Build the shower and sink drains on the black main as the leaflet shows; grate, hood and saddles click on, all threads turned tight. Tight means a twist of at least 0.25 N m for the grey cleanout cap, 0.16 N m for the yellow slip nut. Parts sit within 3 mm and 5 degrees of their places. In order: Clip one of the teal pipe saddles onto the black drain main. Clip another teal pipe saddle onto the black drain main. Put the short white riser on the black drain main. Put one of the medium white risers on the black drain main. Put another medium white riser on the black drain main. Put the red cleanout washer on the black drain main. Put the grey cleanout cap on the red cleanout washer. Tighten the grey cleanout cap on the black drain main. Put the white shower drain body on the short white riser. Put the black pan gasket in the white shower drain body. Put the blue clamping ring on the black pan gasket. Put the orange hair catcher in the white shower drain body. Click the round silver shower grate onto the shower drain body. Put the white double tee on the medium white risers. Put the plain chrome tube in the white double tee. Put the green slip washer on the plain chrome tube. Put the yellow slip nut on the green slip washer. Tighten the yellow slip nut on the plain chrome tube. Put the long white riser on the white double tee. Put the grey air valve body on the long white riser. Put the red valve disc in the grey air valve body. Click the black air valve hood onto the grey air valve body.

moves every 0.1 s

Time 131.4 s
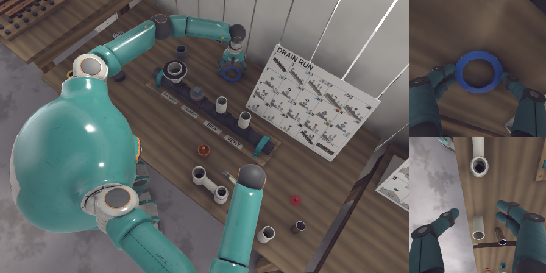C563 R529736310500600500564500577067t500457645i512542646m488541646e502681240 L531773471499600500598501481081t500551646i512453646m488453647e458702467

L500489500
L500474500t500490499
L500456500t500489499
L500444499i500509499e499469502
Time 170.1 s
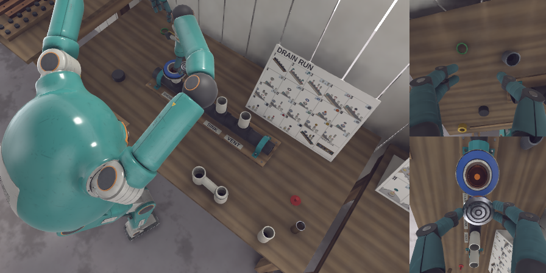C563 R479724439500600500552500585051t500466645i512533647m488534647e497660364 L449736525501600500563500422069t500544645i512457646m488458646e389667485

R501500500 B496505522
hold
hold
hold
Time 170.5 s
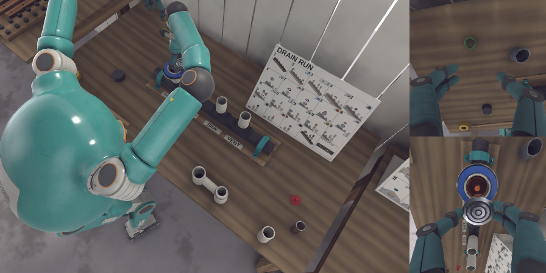C563 R477724441500600500550500587051t500466645i512533647m488534647e494660368 L444736526500600500565500424069t500544645i512457646m488458646e382667485

hold
hold
hold
hold
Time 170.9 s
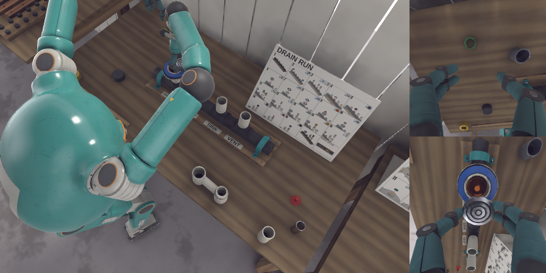C563 R477724441500600500550500587051t500466645i512533647m488534647e495661368 L444737526500600500565500424069t500544645i512457646m488458646e382667485

R492504504
R485508509500500499500
R482511510
R484511509501500499500
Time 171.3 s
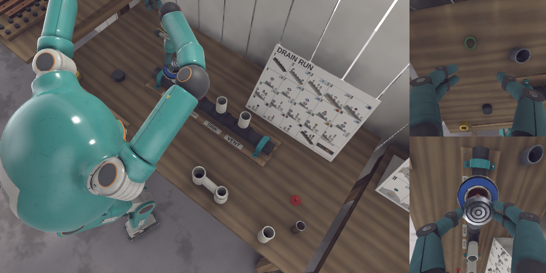C563 R471728445501600500550499587051t500466645i512533647m488534647e491662372 L444737526500600500565500424069t500544645i512457646m488458646e382667485

R490510506
R496510502
R499510501
R500509500
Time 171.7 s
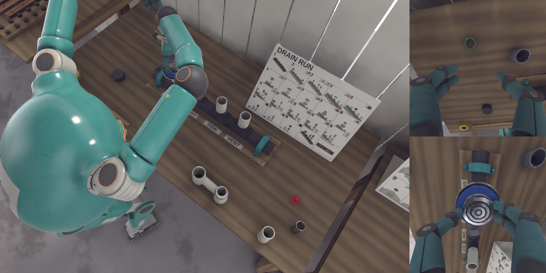C563 R469732446501600501550499587051t500466645i512533647m488534647e490664374 L444736526500600500565500424069t500544645i512457646m488458646e382667485

R500505500
hold
R500501500
hold
Rt500512498i500491499m500489498
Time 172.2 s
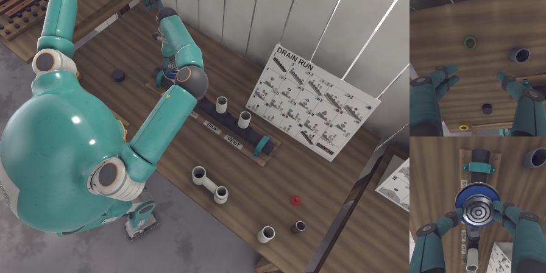C563 R469733446501600501550499587051t500466645i512533647m488534647e491665374 L444736526500600500565500424069t500544645i512457646m488458646e382667485

R500500500t500504499i500497499m500496499
Rt500499500i500501500m500501500
R500499500t500498500i500502500m500502500
R500498500t500497500i500503500m500503500
R500494500i500503500m500503500
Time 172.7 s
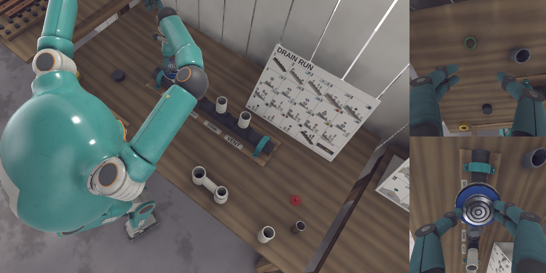C563 R469732446501600501550499587056t500463645i512536647m488537647e491665374 L444737526500600500565500424069t500544645i512457646m488458646e382667485

R500490500500500501500t500498500m500502500
R500488500499500501500
R500489501t500499500
R500493501e496494500
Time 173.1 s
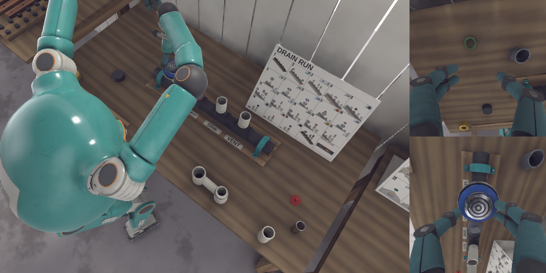C563 R469728446500600500550500587060t500462645i512538647m488538647e490664374 L444736526500600500565500424069t500544645i512457646m488458646e382667485

hold
hold
hold
hold
Rt500504500i500496500m500496500
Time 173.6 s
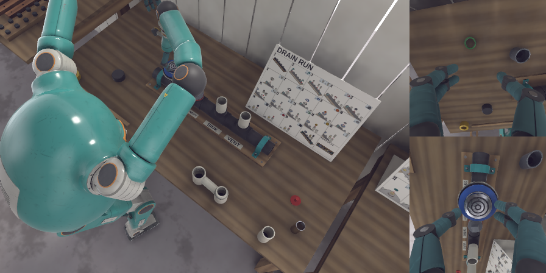C563 R469727446500600500550500587060t500462645i512538647m488538647e489662374 L444736526500600500565500424069t500544645i512457646m488458646e382667485

R501501500t500512500i500488500m500488500
R501502500t500512500i500488500m500488500
R501503500t500511500i500488500m500488500
Rt500510497i500492498m500492498
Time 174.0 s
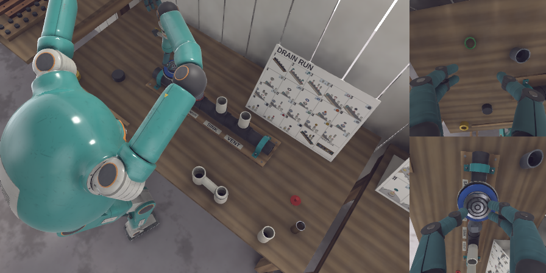C563 R469728446500600500550500587033t500475645i512525647m488525647e489663374 L444736526500600500565500424069t500544645i512457646m488458646e382667485

R500502500t500502500i500497500m500497500
R499502500t500510497i500492498m500492498
R499502500t500523491i500482494m500482494
R500502500t500504499i500496499m500496499
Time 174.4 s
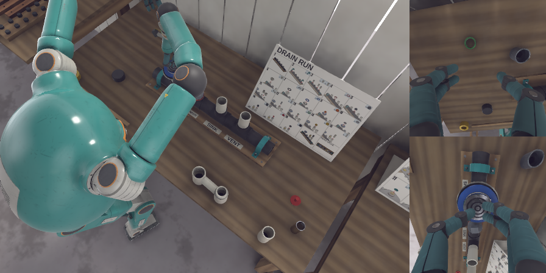C563 R469729446500600500550500587004t500492640i512512643m488512643e489663374 L444736526500600500565500424069t500544645i512457646m488458646e382667485

R500503500t500490504i500507502m500506502
R500506500m500510504
R500509500
R500511500
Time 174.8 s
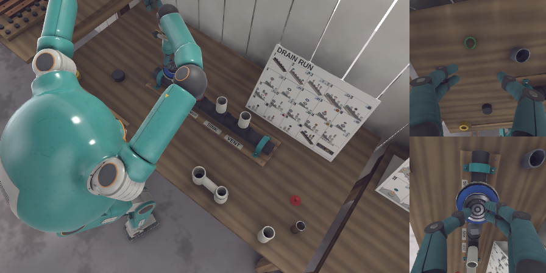C563 R469730446500600500550499587023t500480644i512520646m488519646e490664374 L444736526500600500565500424069t500544645i512457646m488458646e382667485

R500515500t500496501i500502501m500503501
R500515500t500495502m500504502
R500515500i500502502
Rt500494503i500503502m500505502
Rt500493503
R500514499t500488503i500508502m500511502
R500506499t500484503i500511502m500514502
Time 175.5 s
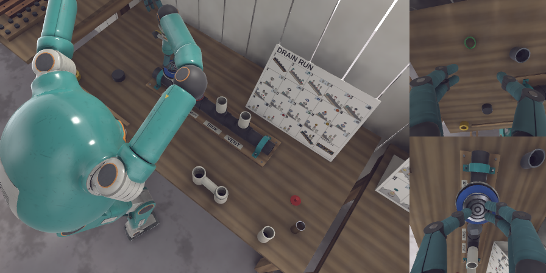C563 R469730446500600501550499587024t500480644i512521646m488520645e490664374 L444736526500600500565500424069t500544645i512457646m488458646e382667485

R500496499t500482503i500513502m500516502
R500486500t500483503i500513502m500514502
R500480500t500499500i500505501m500504501
R500485500t500506498i500498499m500496499
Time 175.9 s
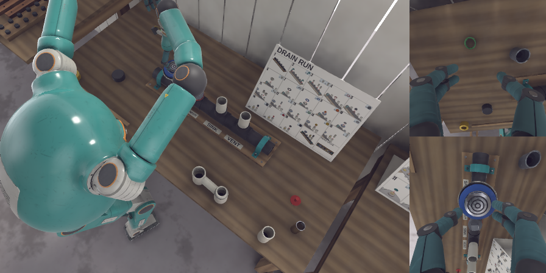C563 R469725446500600500550500587052t500465647i512533648m488534648e489662374 L444736526500600500565500424069t500544645i512457646m488458646e382667485

R500495500t500507499i500495499m500494499
Rm500495499
Rt500502500
R500498499t500496500i500504500m500504500
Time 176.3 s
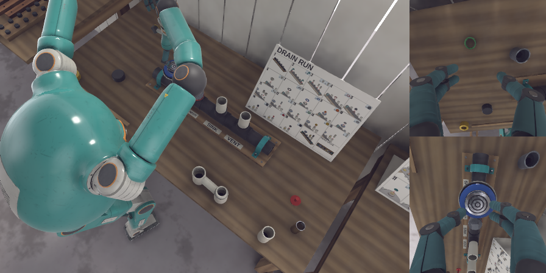C563 R469724446500600500550500587042t500470646i512529647m488529647e489662373 L444736526500600500565500424069t500544645i512457646m488458646e382667485

R501490496m500504500e500491495
R503483490500501500500
R509489474500502500500
R515501457500503500500
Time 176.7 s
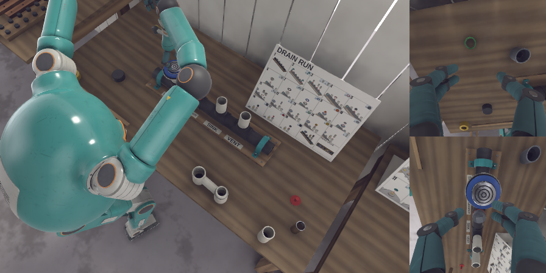C563 R472720438500600500552500586050t500466646i512533647m488532647e493657368 L444737526500600500565500424069t500544645i512457646m488458646e382667485

R518511448500503500500e535491456
R518515446500503500500e532493454
R517516446e528496454
R518517446499502501500
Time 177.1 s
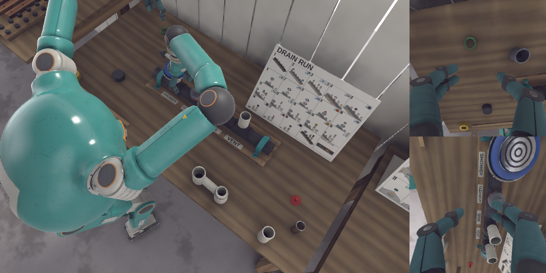C563 R478725417501600501555499584050t500466646i512533647m488533647e507654348 L444736526500600500565500424069t500544645i512457646m488458646e382666485

R518517446499503500500
R518516447499503500500
R518516447499502500500e515504450
R518517447499502500500e511504448
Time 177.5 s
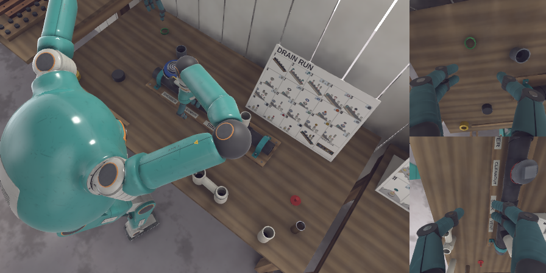C563 R487733391500600500558500581050t500466646i512533647m488533647e516656326 L444737526500600500565500424069t500544645i512457646m488458646e382667485

R518516446499503500500e508507447
R518516446499503500500e505510445
R518516446500503500500e500512443
R518517445499503500500
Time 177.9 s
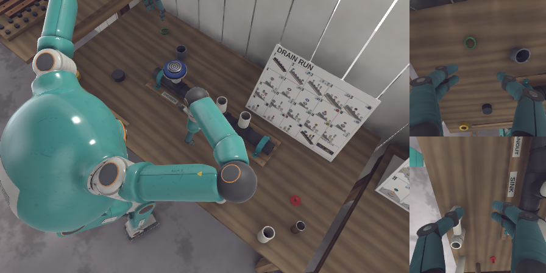C563 R495740367500600501562500579050t500466646i512533647m488533647e518660302 L444737526500600500565500424069t500544645i512457646m488458646e382667485

R518517446499502500500
R518516447499502499500
R518516447499503499500
R517515450500503500500
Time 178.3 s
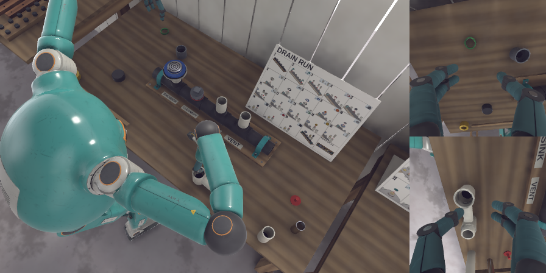C563 R502747344500600500565500576050t500466646i512533647m488533647e511668275 L444736526500600500565500424069t500544645i512457646m488458646e382667485

R514512459500502500500
R509508471
R505504485499501500500
hold
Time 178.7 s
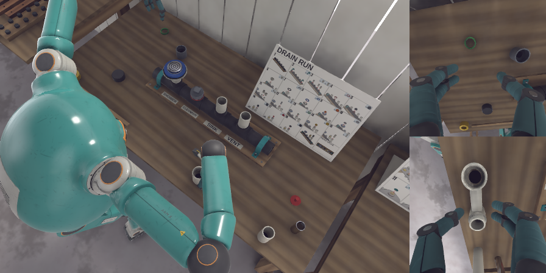C563 R505750334500600500566500575050t500466646i512533647m488533647e502672261 L444736526500600500565500424069t500544645i512457646m488458646e382667485

hold
hold
R498511500t500501500i500499500m500499500
R497522499t500507498i500494499m500495499
